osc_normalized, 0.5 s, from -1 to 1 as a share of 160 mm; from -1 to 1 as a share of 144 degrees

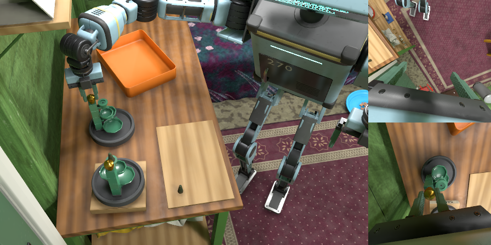R 562 -543 998, 0 0 -100, -73 68 0, 27. L 440 263 1124, 0 0 -100, 0 100 0, 110. Base. Camera 1113 160 1880, -54 -33 -77, -52 85 0

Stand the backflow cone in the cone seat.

[0.001, 0.001, 0.056, 0.000, 0.000, 0.000, 0.28, 0.000, 0.000, 0.000, 0.000, 0.000, 0.000, -1.00, 0.000, 0.000, 0.000]
